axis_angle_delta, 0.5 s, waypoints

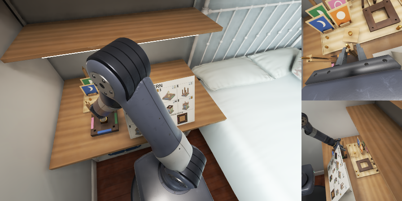R 507 251 129, 70 -2 -71, -4 -100 -1, 30. Base. Camera 12 134 735, 58 -17 -80, -28 -96 0

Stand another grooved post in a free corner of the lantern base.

position: -1.4 0.0 2.1; rotation: -0.13 -0.38 -0.92 0.5
base: 0.0 0.0 0.0
